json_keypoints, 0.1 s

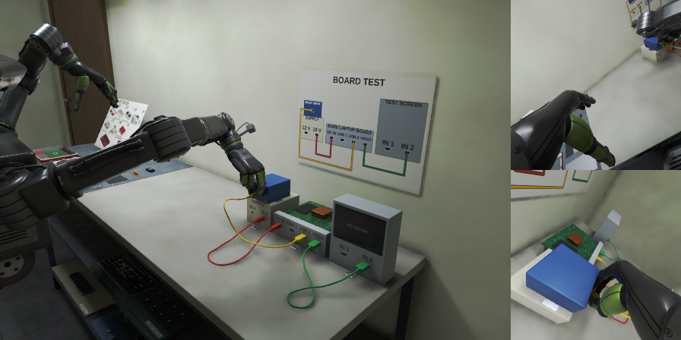R 612 -289 120, 7 -3 -100, 4 -100 4, 10, tips 14 34 124, 22 60 126, 6 59 125, -10 41 59, -20 38 54. L 328 131 361, 0 0 -100, -100 0 0, 96, tips 15 12 123, 21 -106 124, 4 -106 125, -13 -107 122, -28 -104 102. Base. Camera -60 -1047 521, 63 71 -31, 75 -67 0
{"right": {"points": [604.4, -284.9, 239.6, 611.7, -273.8, 119.4, 612.9, -303.9, 120.5], "thumb": [13.7, 34.3, 124.3], "index": [22.0, 59.6, 125.8], "middle": [6.0, 59.3, 125.0], "ring": [-9.7, 40.6, 58.7], "little": [-20.3, 38.0, 54.2]}, "left": {"points": [327.8, 130.8, 480.5, 270.1, 131.1, 360.4, 386.1, 131.1, 360.7], "thumb": [15.0, 12.0, 123.1], "index": [21.1, -105.6, 124.2], "middle": [4.0, -106.2, 125.3], "ring": [-12.6, -106.9, 121.5], "little": [-28.2, -104.4, 102.2]}, "base": [0.0, 0.0, 0.000]}

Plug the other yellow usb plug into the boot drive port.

{"right": {"points": [603.2, -285.8, 239.3, 611.6, -279.0, 119.3, 612.7, -299.0, 119.9], "thumb": [21.8, 79.5, 98.1], "index": [19.2, 34.0, 113.7], "middle": [4.7, 37.0, 112.4], "ring": [-9.9, 40.8, 58.9], "little": [-20.1, 37.8, 54.6]}, "left": {"points": [331.5, 132.2, 479.4, 273.5, 132.2, 359.4, 389.5, 132.2, 359.4]}, "base": [0.3, 0.1, 0.002]}
